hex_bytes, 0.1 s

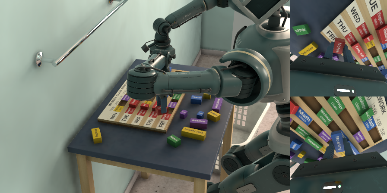R 48 910 1682, 1 100 -1, -69 1 73, 29. L 33 909 1392, 0 100 0, -34 0 94, 29. Base. Camera 983, -2 52 85, 100 3 0

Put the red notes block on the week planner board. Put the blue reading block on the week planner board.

7A393980380F7FE6FCD9177B8548037F77F761CD8D800800800
